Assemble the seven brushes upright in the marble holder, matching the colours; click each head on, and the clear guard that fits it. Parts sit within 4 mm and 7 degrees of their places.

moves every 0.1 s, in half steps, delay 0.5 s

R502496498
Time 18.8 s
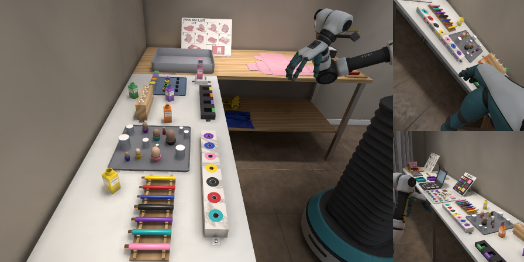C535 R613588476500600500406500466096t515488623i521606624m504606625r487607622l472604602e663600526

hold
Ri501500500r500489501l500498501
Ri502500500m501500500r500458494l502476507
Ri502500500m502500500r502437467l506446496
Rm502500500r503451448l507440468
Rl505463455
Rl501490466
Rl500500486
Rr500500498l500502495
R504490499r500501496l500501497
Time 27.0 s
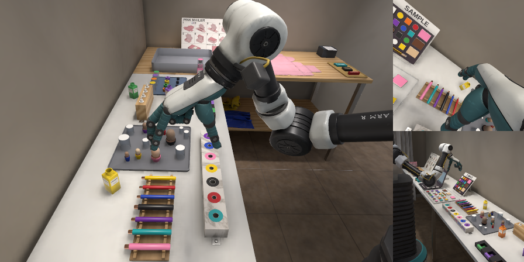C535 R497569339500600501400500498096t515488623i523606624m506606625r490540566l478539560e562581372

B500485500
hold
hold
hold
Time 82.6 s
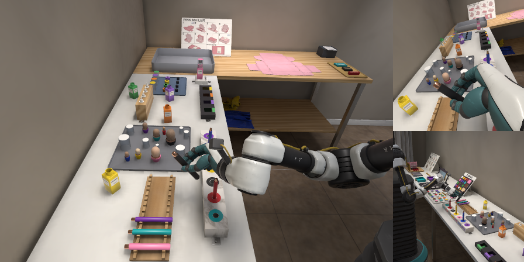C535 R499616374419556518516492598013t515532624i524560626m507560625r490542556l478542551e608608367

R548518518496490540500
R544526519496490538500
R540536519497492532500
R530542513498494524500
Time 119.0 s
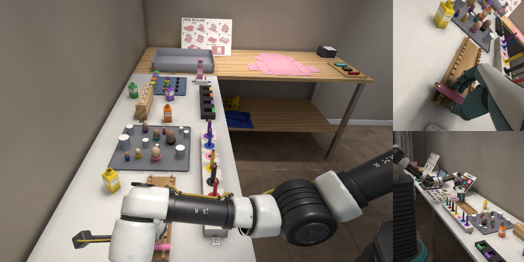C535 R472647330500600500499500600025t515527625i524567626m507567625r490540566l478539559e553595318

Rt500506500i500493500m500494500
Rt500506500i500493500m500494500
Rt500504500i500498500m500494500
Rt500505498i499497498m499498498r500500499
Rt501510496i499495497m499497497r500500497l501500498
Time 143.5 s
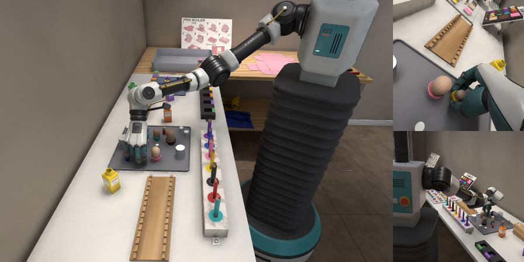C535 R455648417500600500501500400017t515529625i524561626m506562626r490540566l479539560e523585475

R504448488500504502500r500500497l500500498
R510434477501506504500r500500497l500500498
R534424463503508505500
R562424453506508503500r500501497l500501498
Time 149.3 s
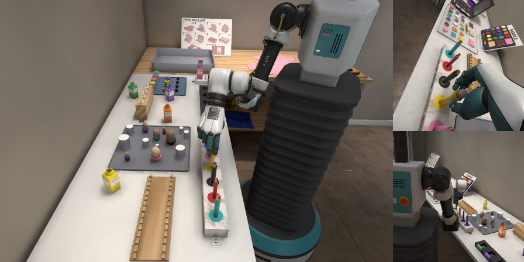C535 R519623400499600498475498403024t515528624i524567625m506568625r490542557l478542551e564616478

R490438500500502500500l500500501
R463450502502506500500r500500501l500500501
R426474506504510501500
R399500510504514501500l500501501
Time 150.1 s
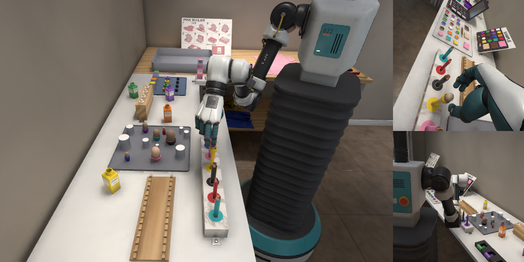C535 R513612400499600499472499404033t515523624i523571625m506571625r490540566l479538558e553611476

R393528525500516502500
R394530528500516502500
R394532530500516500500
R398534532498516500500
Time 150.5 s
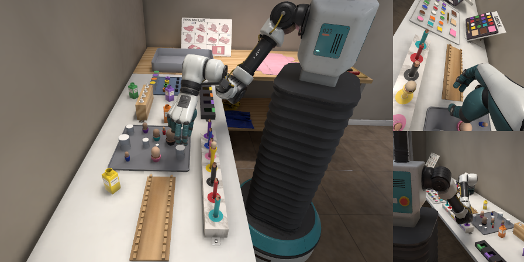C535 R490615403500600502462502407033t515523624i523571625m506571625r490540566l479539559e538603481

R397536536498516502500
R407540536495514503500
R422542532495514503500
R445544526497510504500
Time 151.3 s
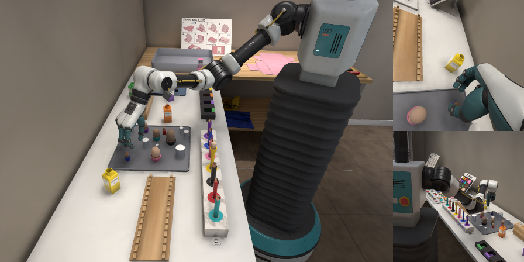C535 R446630415501600501443501418033t515523624i523571625m506571625r490540566l479539559e524589479

hold
hold
R504512501500500502500i500501500m500501500
R504526501t501507499i500498500m500498500
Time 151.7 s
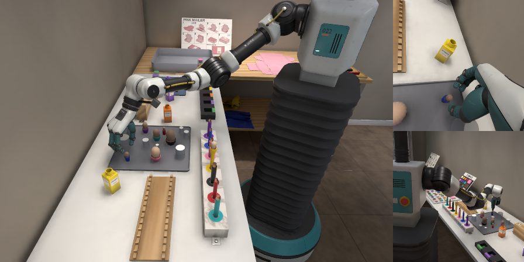C535 R440638418501600500440501420033t515523624i523571625m506571625r490540566l479539559e523587476

R506536503t500502500
R504532503t501509498i500496499m500496499r500500499l500500499
R504528501t500498500i500501500m500501500r500500501l500500501
R504518501t500497501i500500501m500500501r500500501l500500501
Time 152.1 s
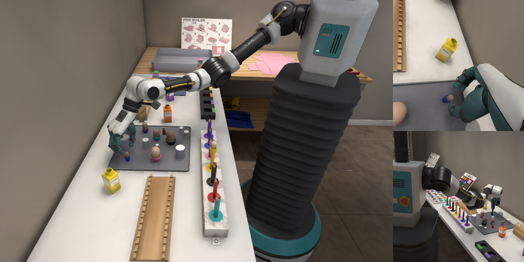C535 R440638417500600500440500420033t515523624i523571625m506571625r490540566l479539559e524587476

R504508501i500501501
hold
hold
hold
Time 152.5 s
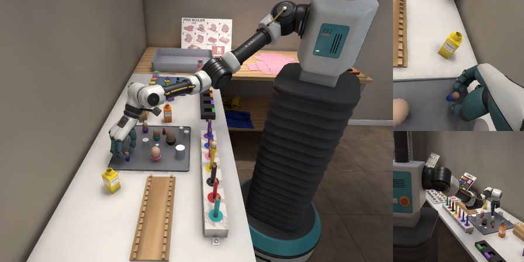C535 R440646418500600500440500420024t516529623i523568625m506568624r490540565l478539559e524587473

hold
hold
R506494503
hold
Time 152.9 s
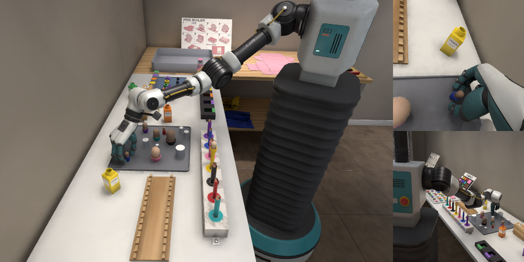C535 R440648417500600500440500420029t515525625i523569626m506569625r490540566l478539560e524586472

R504494503
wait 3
Rt500506500i500494500m500495500
hold
Rt500506500i500494500m500495500
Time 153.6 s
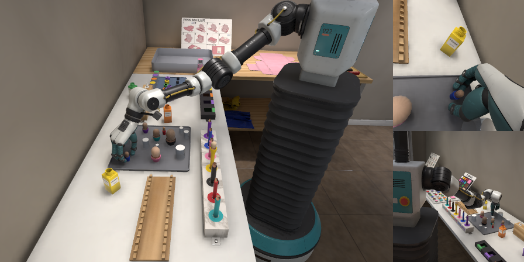C535 R440648418500600500440500420029t515525625i523569626m506569625r490540566l478539560e525586473

Rt500505500i500494500m500495500
Rt500505500i500494500m500495500
Rt500503500m500494500
Rt500503499i500497499m500499499
Rt501510497i499495498m500497498r500500498l501500499
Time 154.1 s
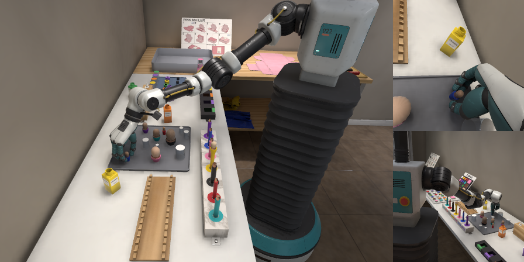C535 R440648418500600500440500420019t515530625i524564626m506564625r490540566l478539560e525586473

Rt501517494i499493497m500495496r500500497l501500497
Rt502519493i498491496m499492496r500500497
R504488501t502518494i498491497r500500497l501500497
R504474501r500500497
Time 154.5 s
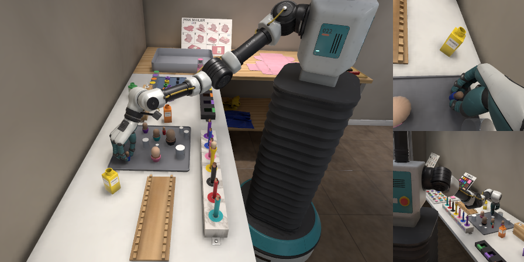C535 R440648418500600500440500420013t515531625i524559626m506560626r490540566l478539560e525586473

R508462501i498490497r500500497l500500498
R516454501502500500500r500500497l500500498
R533450499504502501500
R551444496504504501500r500501497l500501498
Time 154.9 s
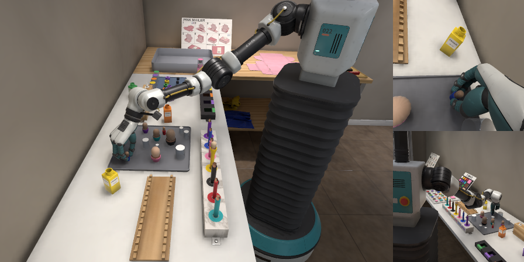C535 R440648418500600500440500420010t515534624i524559625m506560625r490540563l479539557e525586473

R570446495504506501500
R583446497506508501500
R593448499506508501500r500501499l500501498
R599452502504508501500
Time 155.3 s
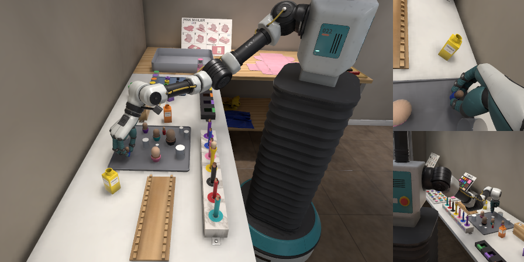C535 R443640417499600501439500421010t515534624i524559626m505560625r490540560l479539554e526590478

R602456506504508501500
R604458509502510500500r499501499l500501499
R605460513502510502500
R605462517500510502500
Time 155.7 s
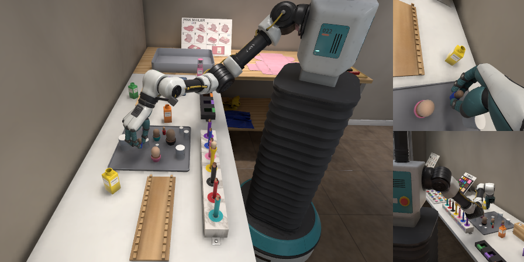C535 R459629417498600505435502424010t515534624i524559626m505560625r490541557l479541552e531598487

R606466521498510500500
R605468525498510500500
R602470531496510499500
R602472535494508499500
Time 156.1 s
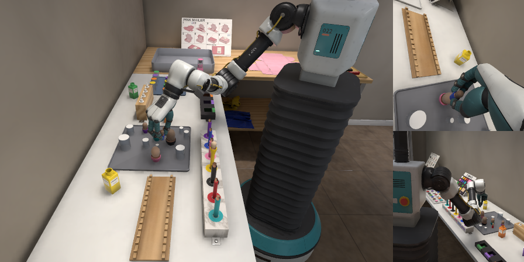C535 R479621419496600506430502429010t515534624i524559626m505560625r490542556l478542551e539606494

R594480535494508499500
R584494534494508497500
R563508524494506497500
R536522514
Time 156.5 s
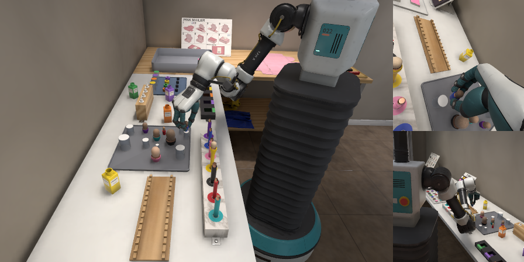C535 R498615424496600504426500433010t515534624i524559626m505560625r490542556l478542551e547611496

R515522505
hold
R502502498
hold
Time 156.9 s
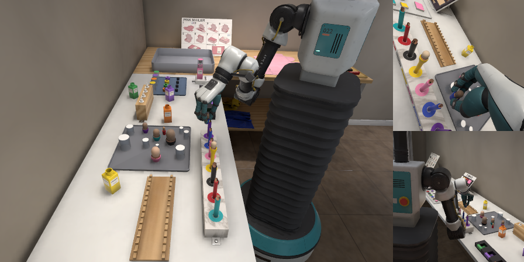C535 R517613432497600499421497438010t515534624i524559626m505560625r490542556l478542551e567619497

hold
hold
Ri498489496m500493497r500501499
R501498496
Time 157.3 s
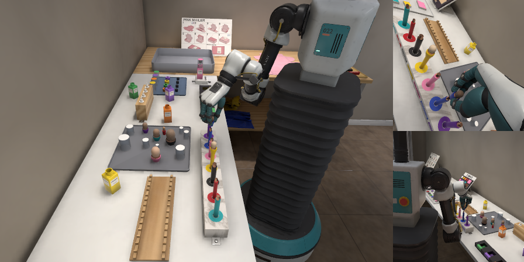C535 R518616432497600498421497438010t515534624i524559626m505560625r490542556l478542551e571620499

R501500494
hold
hold
hold
R500502500498500498500
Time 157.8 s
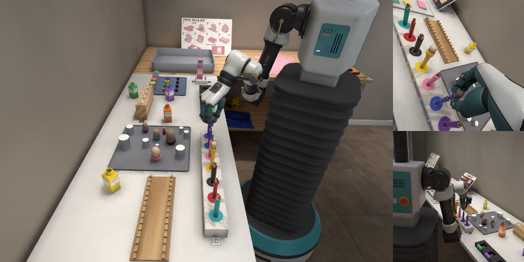C535 R518616432497600498421497438010t515534624i524559626m505560625r490542556l478542550e571620499

R500508500496500497500
R502510500
R502510498
R502508498
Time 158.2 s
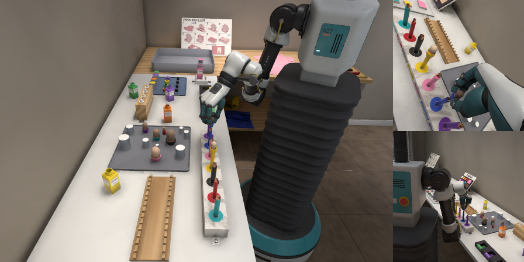C535 R518617432497600499421497438010t515534624i524559626m506560625r490543555l478542550e571620499

R502508498
hold
hold
hold
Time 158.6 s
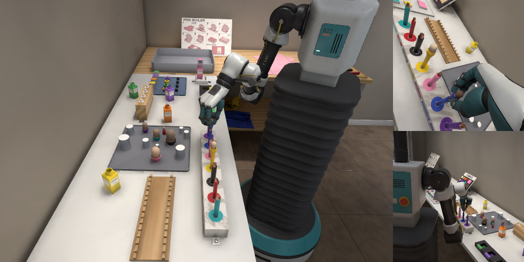C535 R518619432499600497421497438010t515534624i524559626m506560625r490543555l478542550e570620502

R502508498t503524490i497485494m500489496l500500501
R502516498t503527489i497484493m500488495
R504520499
R504524501t504527489
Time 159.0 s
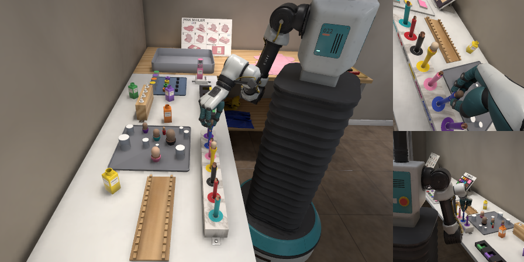C535 R518620432498600497421497438010t515534624i524559626m506560625r490543555l478542550e571620503

R502522500i496485494l501500500
hold
Rt504527488i496487495m499487494
hold
R502512498
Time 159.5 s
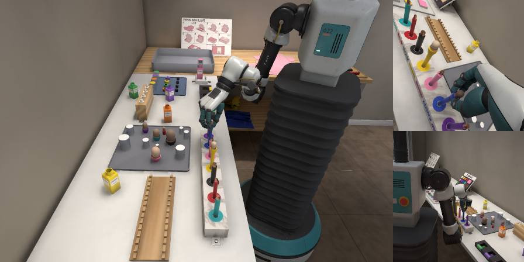C535 R518622432498600496421496438009t514535624i525557625m506560625r490543555l478542551e573620504

R502506498
R500502498
R500500498
hold
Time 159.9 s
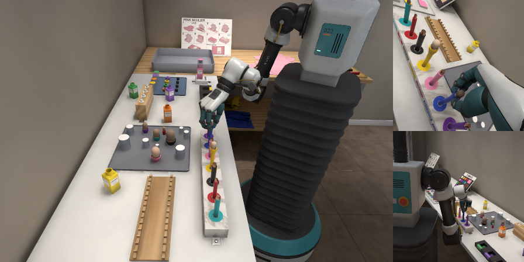C535 R518622432498600496421495438009t513535624i524558625m505560625r490543555l478542551e572620505

R502500498
hold
hold
Rt502514496i499493498m501493498
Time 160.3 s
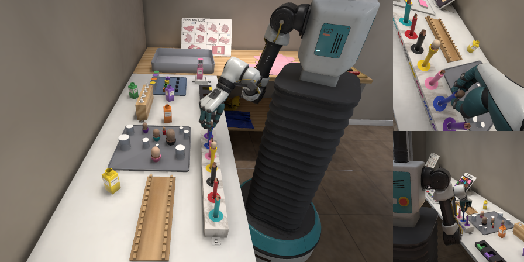C535 R518622432498600496421496438009t513535624i524558625m505560625r490543555l478542551e572620504

Rt499500500i500499500m500499500
Rt500498500i500502500m500502500
Rt500497500i500504500m499504500
Rt501491500i500511500m500511500r500499502l500499501
Rt502484500i500517500m500517500r500498506l501498505
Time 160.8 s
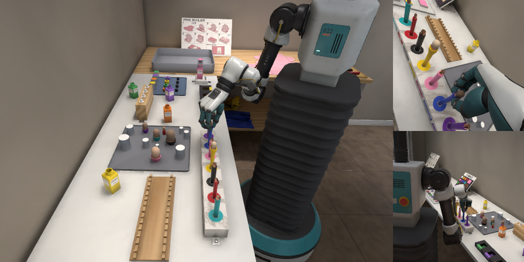C535 R518622432498600497421497438009t513535624i524559625m505560625r490543555l478542551e572620504

Rt501488500i499512500m501511500r500499504l500499503
Rt501494500m501504500r500498504l501498505
Rm501499500r500499505l500499504
Ri500499500
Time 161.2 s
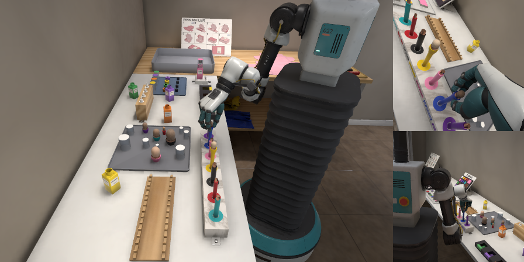C535 R518622432499600497421497438016t513531624i524562625m505563625r490543556l478542551e572620504

R502488498r500501503
R502470500r500500502l501500501
R498452498500498500500r500500501
R493440493502496500500
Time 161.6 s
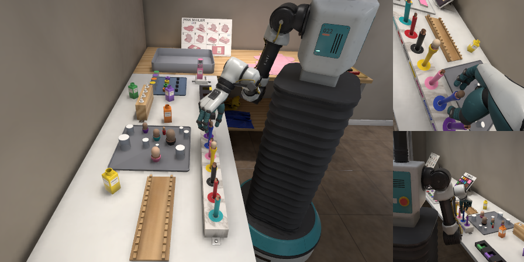C535 R518622432499600497421497438043t515518624i523576626m506576625r490540562l478539557e572620504

R482444485506488499500
R463460478511476498500
R447480477512468498500
R440498484512464498500
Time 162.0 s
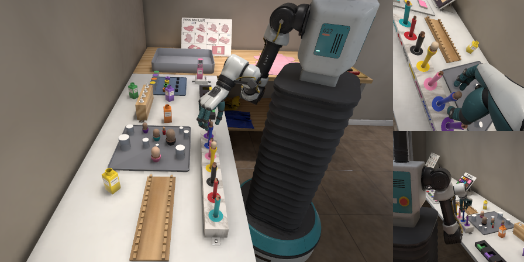C535 R518617432498600497422497438042t515518624i523575626m506575625r490540566l479539559e569619502

R436510492511464498500
R435516500509462497500
R430518507507462495500
R426522517503462494500
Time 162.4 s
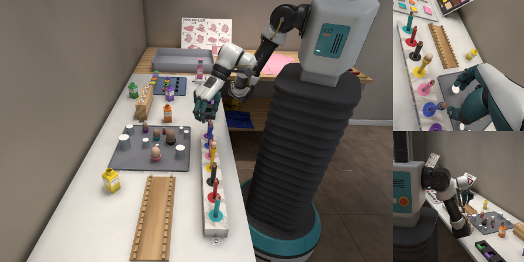C535 R511609429499600503432502427042t515518624i523575626m506575625r490540566l479539559e550613501

R421526528501462494500
R419528540499464494500
R417528549495466495500
R422528554490468496500
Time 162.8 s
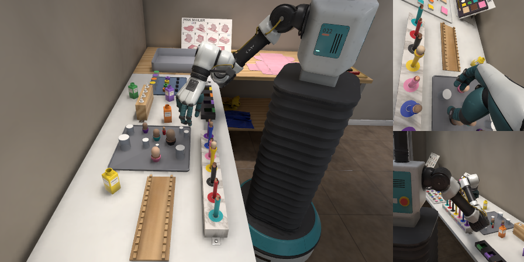C535 R497612429500599511453509412042t515518624i523575626m506575625r490540566l479539559e531597513

R432530556490472498500
R440532555490476500500
R451536551489482502500
R462542545489486502500
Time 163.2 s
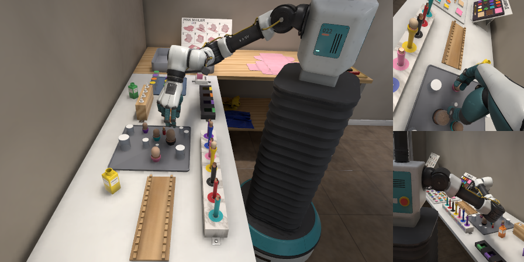C535 R480619436501599511478511403042t515518624i523575626m506575625r490540566l479539559e520577525

R477542531492490501500
R489540517494494501500
R499528506498496500500
hold
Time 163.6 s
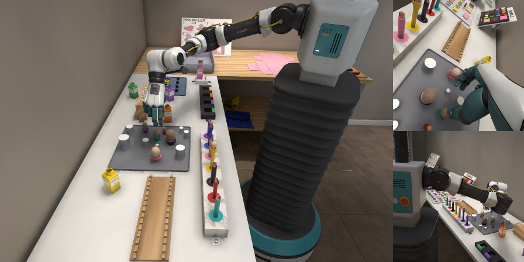C535 R466626447501600504496504400042t515518624i523575626m506575625r490540566l479539559e517567530

hold
R504498501
hold
hold
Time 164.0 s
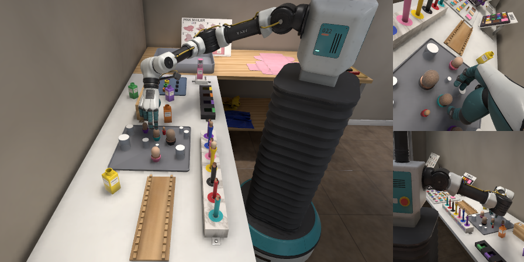C535 R463634451500600499501499400042t515518624i523575626m506575625r490540566l479539559e518571529

hold
R502494500
hold
hold
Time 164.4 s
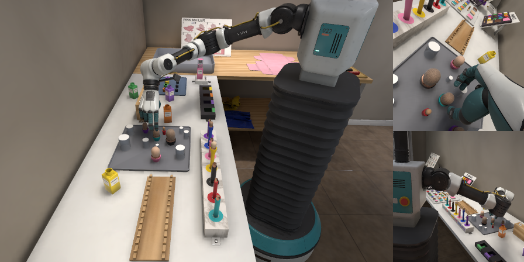C535 R463635451500600500501500400042t515518624i523575626m506575625r490540566l479539559e518572528

hold
R504518501
R506538499500502502500
R506552499
R502550500
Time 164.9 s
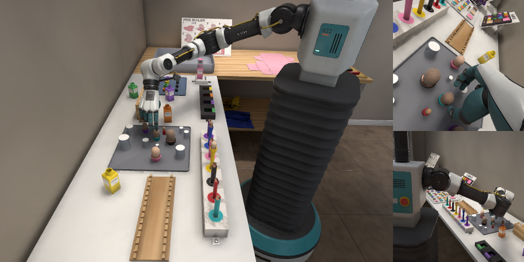C535 R463634451500600500501500400042t515518624i523575626m506575625r490540566l479539559e518572528

R502540500
R502526498
R502512498
R502502498
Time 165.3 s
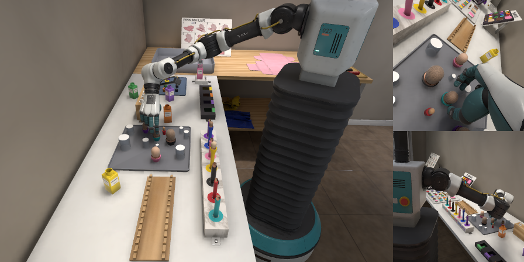C535 R463641451500600500500500400042t515518624i523575626m506575625r490540566l479539559e520577527

hold
hold
Rt500505500i500495500m500495500
hold
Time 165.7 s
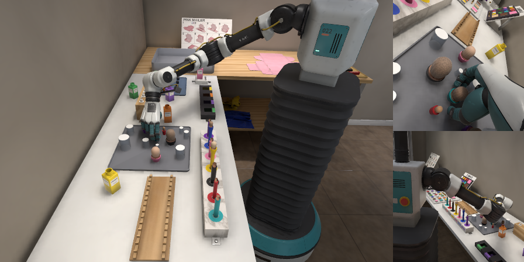C535 R463648451500600500500500400042t515518624i523575626m506575625r490540566l479539559e522582524

Ri500494500m500495500
Rt500504500i500494500m500495500
Rt500504500i500494500m500495500
Rt500504500i500494500m500495500
Rt500499500i500499500m500495500
Rt501505499i500497499m500498499
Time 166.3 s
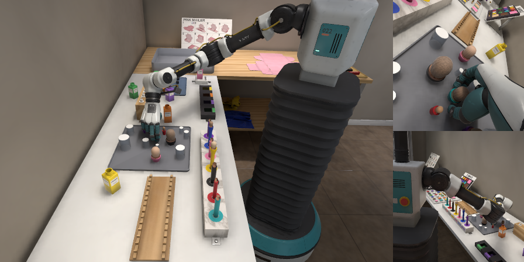C535 R463648451500600500500500400034t515522624i523570626m506571625r490540566l479539559e522583523

Rt501513497i499494498m500497498r500500498l500500498
Rt501518496i499493498m500495498r500500497
R504494501t501516496i499493498m500494498r500500497l501500497
R504480501t502516496i499491497m500493497r500500497
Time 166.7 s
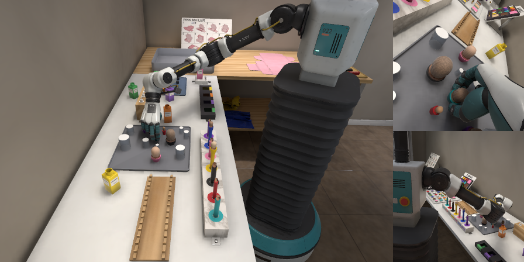C535 R463648451500600500500500400027t515523625i524565626m506566626r490540566l479539559e522583523

R503466496m500492497r500500497l501500498
R505450483r500500497l500500498
R510442463t502517496r500500497l500500498
R516436436498502500500l500500498
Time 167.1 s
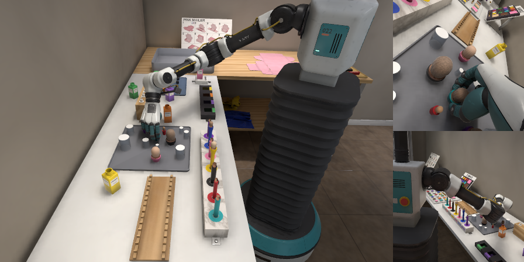C535 R463648451500600500500500400025t514525624i524565626m506566625r490540564l479539557e522583523

R524442415496502499500r500501497l500501498
R534448402496502499500t503518495i498491497l500501498
R541456399496502499500
R544462402
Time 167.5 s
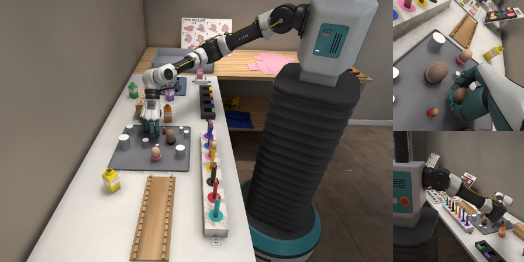C535 R463641449500600500500500400025t515525624i524564625m506565625r490540560l479539554e521579524

R548464402498502498500r499502499l500501499
R552466403498502498500
R554466401498502498500
R554468403498504500500
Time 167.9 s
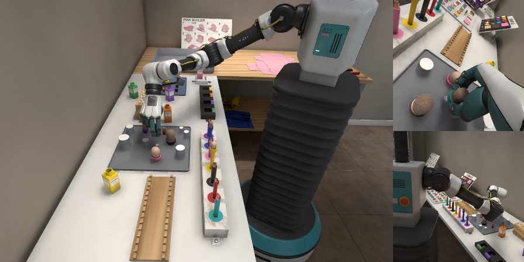C535 R469630432500600497499497400025t515525624i524565625m506565625r490541557l479540552e522587513

R556470406498504500500
R557470408
R560470406500502500500
R561470409500504500500
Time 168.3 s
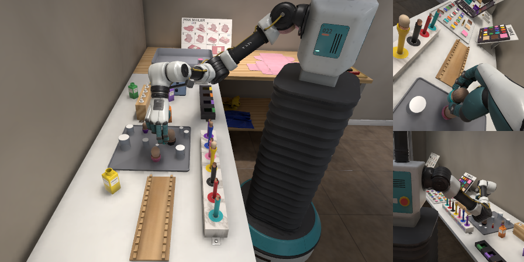C535 R478624411502600496497496400025t515526624i524565625m506565625r490542556l478541551e528597493

R565472409502504500500
R567472410502504502500
R567474410502504502500
R569478410502506502500
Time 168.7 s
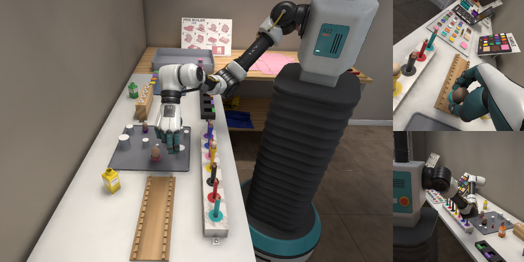C535 R490618392502600495495495400025t515526624i524565625m506565625r490542556l478541551e538600471

R569484414504506503500
R563496425
R553508438501502504500
R535522461
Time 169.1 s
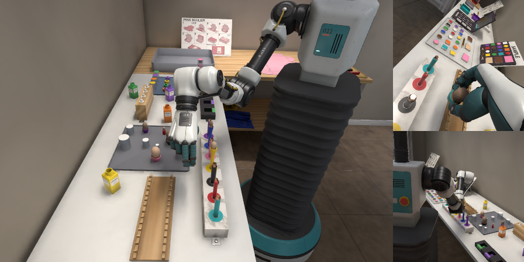C535 R503613373502600496492496400025t515526624i524565625m506565625r490542556l478541551e551597451

R517526481500502502500
R507520495
hold
hold
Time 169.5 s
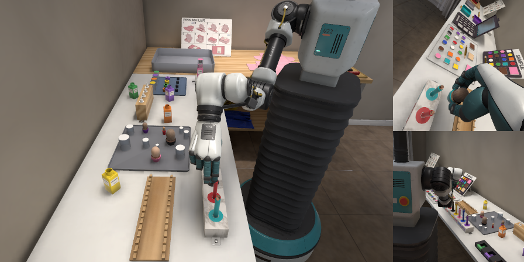C535 R516612356501600498489498401025t515526624i524565625m506565625r490542556l478541551e562591438

hold
hold
R502502500
R500508500
